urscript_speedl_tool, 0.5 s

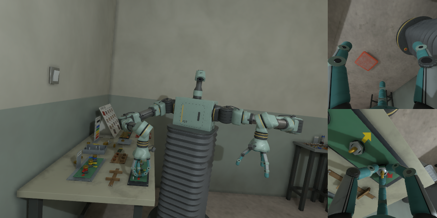R -78 456 919, 0 100 0, 34 0 -94, 21, tips 0 -18 146, 16 9 146, -16 9 146. L 503 338 881, 0 100 0, -93 0 37, 142, tips 0 82 147, 71 -41 147, -71 -41 147. Base. Camera 488, 1 11 99, 99 -11 0

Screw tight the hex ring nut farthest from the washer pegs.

speedl(in_tool([0.000, 0.000, 0.000, 0.00, 0.00, 0.00]), a=5) # right
rq_move(196) # right
set_thumb([0.000, -0.013, 0.001]) # right
set_index([0.009, 0.007, 0.001]) # right
set_middle([-0.011, 0.005, 0.001]) # right
speedl(in_tool([0.000, 0.000, 0.000, 0.00, 0.00, 0.00]), a=5) # left
rq_move(0) # left
set_thumb([0.000, 0.000, 0.000]) # left
set_index([0.000, 0.000, 0.000]) # left
set_middle([0.000, 0.000, 0.000]) # left
set_base([0.000, 0.000, 0.000])
